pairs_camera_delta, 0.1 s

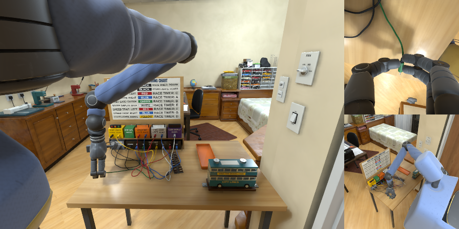R -344 284 772, -5 95 30, 23 30 -93, 3, tips 0 -14 159, 15 10 160, -15 12 161. Base. Camera 556, -2 -95 -31

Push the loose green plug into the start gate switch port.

position x=+15 y=-27 z=-11 rotation rx=-0.1 ry=+14.4 rz=+4.3 grip=-3 thumb thumb_x=+0 thumb_y=+10 thumb_z=-6 index index_x=+0 index_y=-6 index_z=-3 middle middle_x=+0 middle_y=-9 middle_z=-5 | base forward=+0 left=+0 turn_left=+0.0
